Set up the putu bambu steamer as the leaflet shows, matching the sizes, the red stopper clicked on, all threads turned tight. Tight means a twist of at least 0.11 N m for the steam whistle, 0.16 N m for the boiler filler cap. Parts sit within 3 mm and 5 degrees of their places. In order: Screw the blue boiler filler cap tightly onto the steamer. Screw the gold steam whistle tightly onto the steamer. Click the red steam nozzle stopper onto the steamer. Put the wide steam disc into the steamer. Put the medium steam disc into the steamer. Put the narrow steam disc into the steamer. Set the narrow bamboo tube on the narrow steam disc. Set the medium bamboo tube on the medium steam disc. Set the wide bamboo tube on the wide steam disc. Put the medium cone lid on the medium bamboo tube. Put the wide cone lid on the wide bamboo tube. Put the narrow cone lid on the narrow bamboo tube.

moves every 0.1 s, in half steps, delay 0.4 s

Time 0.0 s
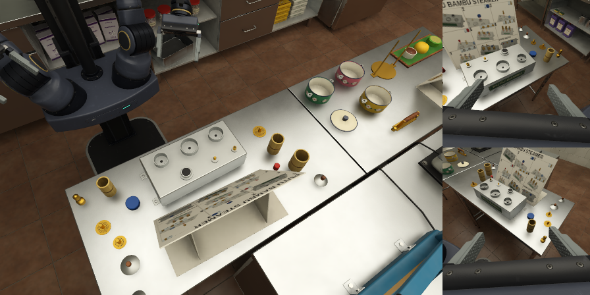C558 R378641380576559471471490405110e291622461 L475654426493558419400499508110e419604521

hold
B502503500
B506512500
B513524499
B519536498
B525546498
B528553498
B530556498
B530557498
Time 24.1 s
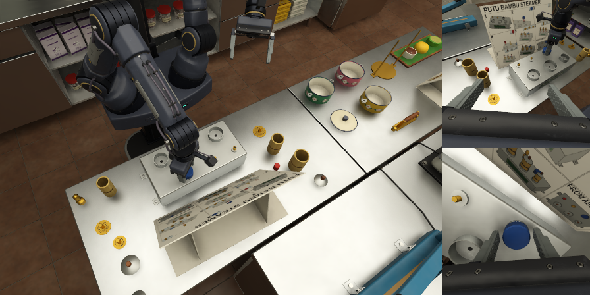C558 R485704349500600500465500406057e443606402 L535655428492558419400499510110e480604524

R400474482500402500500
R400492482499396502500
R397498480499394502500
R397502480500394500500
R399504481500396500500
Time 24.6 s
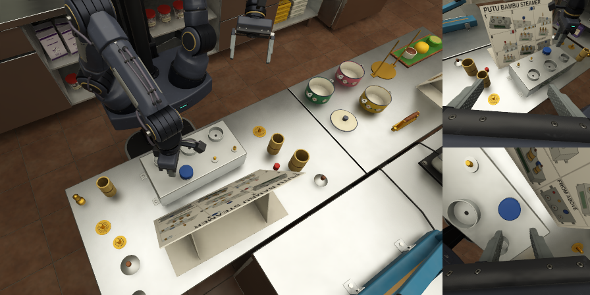C558 R473691347501600500500500400045e428600403 L535655428491558419400499510110e480604524

R399506481499394502500
R400508482499394502500
R398512483501392503500
R400514482500394500500
R400516482500394500500
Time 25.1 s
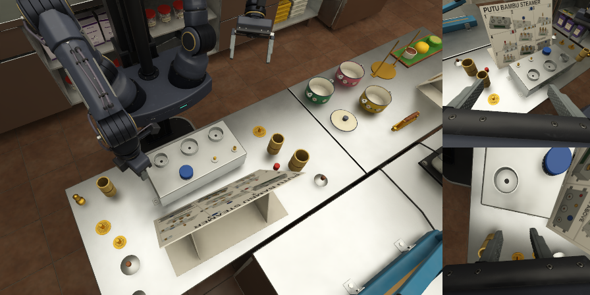C558 R445691341501600500585499447045e403597399 L534655428492558419400499510110e480604524

R400518482499396502500
R400524482499394502500
R405530482499396502500
R411540483499408502500
R422550484499422502500
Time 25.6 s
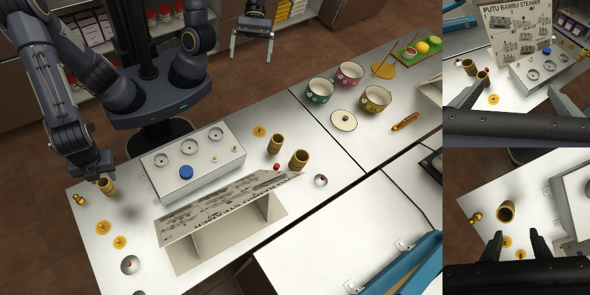C558 R421694337501600500596499530045e393598399 L534654428492558419400499510110e480604524

R448548490500452500500
R472538496500476500500
R493520501
hold
hold
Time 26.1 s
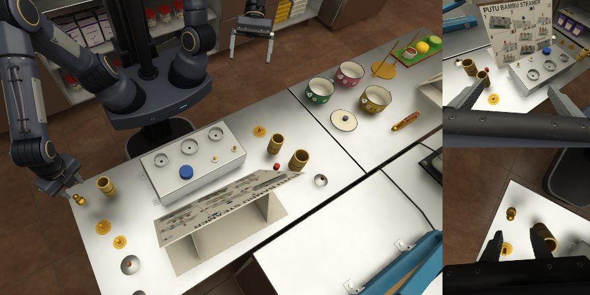C558 R398703332500600500542500591045e388600396 L534654428492558419400499510110e480604524

hold
hold
hold
hold
R502498501
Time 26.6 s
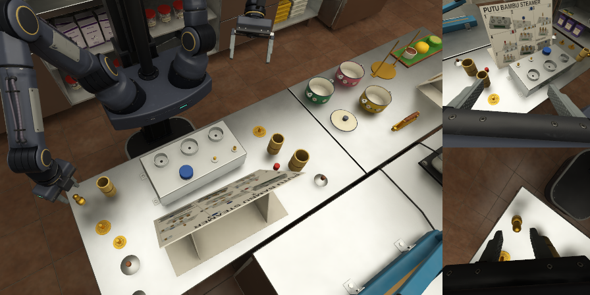C558 R395709331500600500532500595045e388601392 L534654428492558419400499510110e480604524

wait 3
R499516502
R501536503
R501554503
R502562501
R499562502499502502500
R499552502
R499538502500500500500
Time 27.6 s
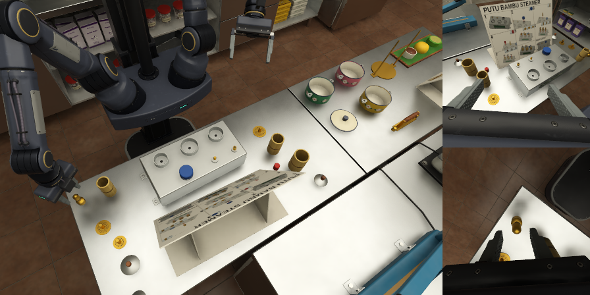C558 R395712331500600500532500595045e389602390 L534654428492558419400499510110e480604524

R499524502
hold
R501502503
hold
R500498500500500500469
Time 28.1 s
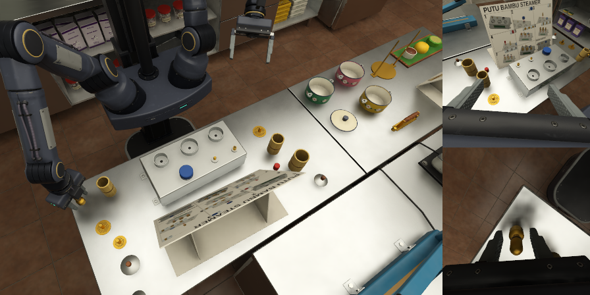C558 R395727331500600500533500595045e392607381 L534654428492558419400499510110e480604524

R500498500
hold
hold
hold
hold
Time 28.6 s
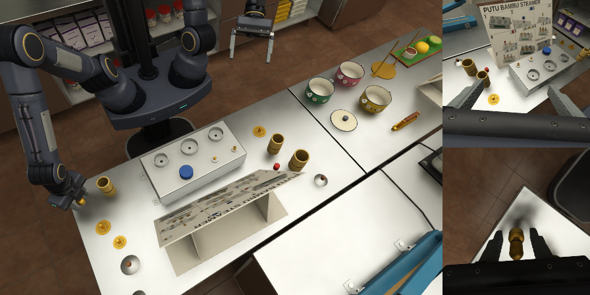C558 R395728331500600500532500595045e392608380 L534654428492558419400499510110e480604524

hold
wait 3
R501474503
R503446504500494500500
R511410509500472500500
R525392514500448500500
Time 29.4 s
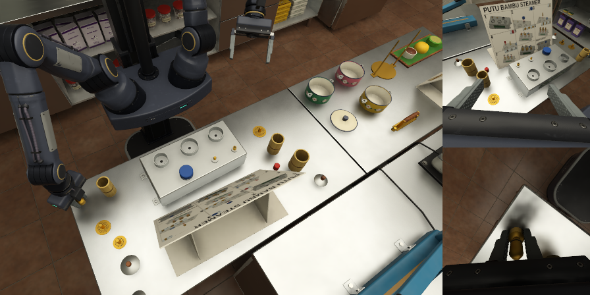C558 R395728331500600500532500595025e392608380 L534654428492558419400499510110e480604524

R546388525500424500500
R566406538500410500500
R585428549502402501500
R600450555502400501500
R607472559502402501500
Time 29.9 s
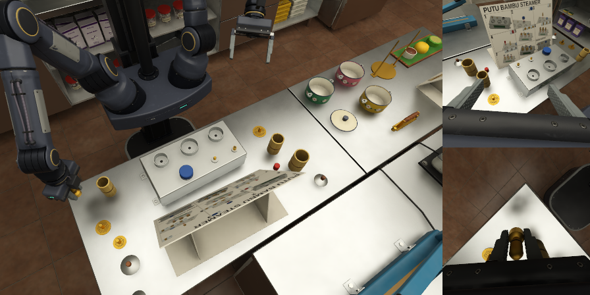C558 R399709333500600500508500600025e389602391 L534654428492558419400499510110e480604524

R613486560500400500500
R615492556501400498500
R614494549501402498500
R617494544501402498500
R622494540501402498500
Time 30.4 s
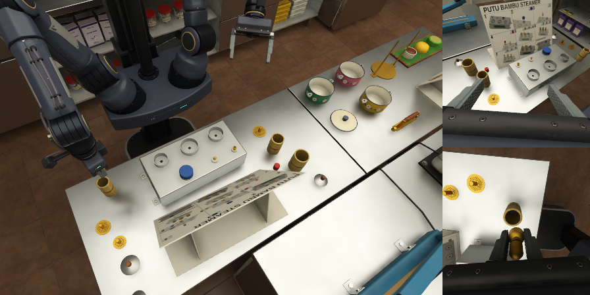C558 R422695346499600500428499570025e385598403 L534654428492558419400499510110e480604524

R623494534500400500500e563510460
R624494527500400500500e572514457
R627494522500400500500e578520454
R624496516501402498500e579528452
R623498513501402498500
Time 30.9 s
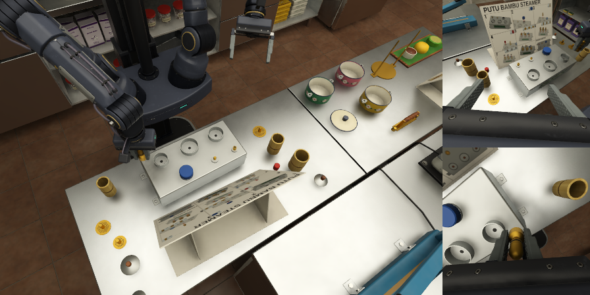C558 R453694358500600500401500489025e393599397 L534654428492558419400499510110e480604524

R621500512501406498500
R615506511500422500500e575566430
R603514509500442500500e561596406
R576522503501464498500e545596415
R543524501e529558456
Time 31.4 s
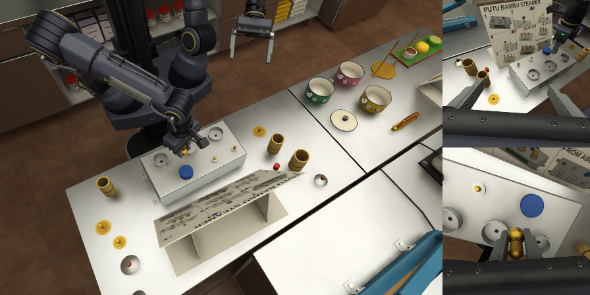C558 R485693362499600500447500415025e414605385 L534655428492558419400499510110e480604524

R519516503499496497500e515524485
hold
hold
hold
hold
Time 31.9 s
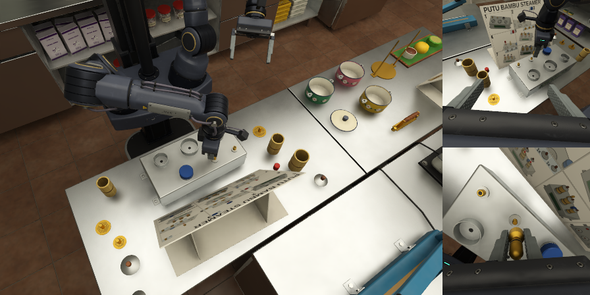C558 R506698364499600500481500402025e429623368 L535655428492558419400499510110e479604524

hold
hold
R495498502
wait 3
R507508499
R515518497
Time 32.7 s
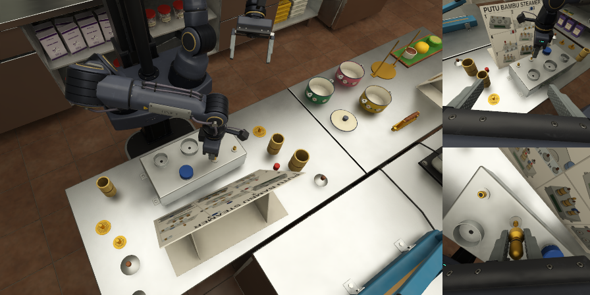C558 R506698364500600500481500402025e429624368 L535655428492558419400499510110e479605524

R513524498
R504522500
R499518502
R497514501
R497508501
hold
